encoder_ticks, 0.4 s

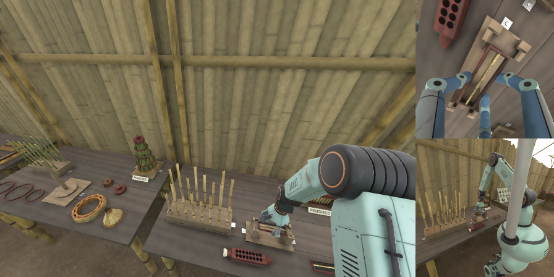R joints 4 41 111 2 22 -5, 450 -29 102, 1 0 -100, 100 -1 1, 47, tips 0 -35 147, 25 16 146, -25 16 146. Torso joints 303. Base. Head 11 34. Camera 57 227 854, 82 16 -56, 19 -98 0
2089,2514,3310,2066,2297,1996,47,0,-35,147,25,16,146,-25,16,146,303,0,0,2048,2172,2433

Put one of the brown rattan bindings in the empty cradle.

2089,2528,3306,2067,2287,1995,31,0,-26,145,26,10,145,-26,10,145,303,0,0,2048,2172,2433
